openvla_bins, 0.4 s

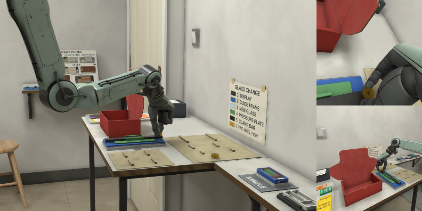R 1 102 1669, -1 98 18, 42 -16 89, 9, tips 15 36 148, 21 74 150, 9 54 76, -13 52 67. Camera 1288, 1 -98 -18

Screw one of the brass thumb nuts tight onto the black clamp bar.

130 128 127 126 111 125 0 120 106 135 125 148 135 128 128 128 128 128 128
